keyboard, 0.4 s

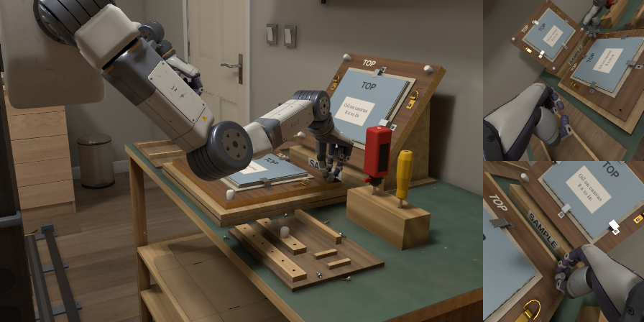R 226 423 1238, 3 100 1, 69 -3 73, 12, tips 15 32 124, 25 55 124, 5 63 126, -10 43 56, -22 42 51. L -166 290 1520, 0 100 0, -100 0 -1, 5, tips 18 -33 106, 18 -61 108, 6 -43 74, -10 -40 66, -21 -39 60. Base. Camera 493, 0 30 95, 100 0 0

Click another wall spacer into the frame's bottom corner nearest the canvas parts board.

R> z16 thumb 0 -5 1 index -1 12 2 middle 1 4 0 ring 0 -3 8 little -1 -2 5
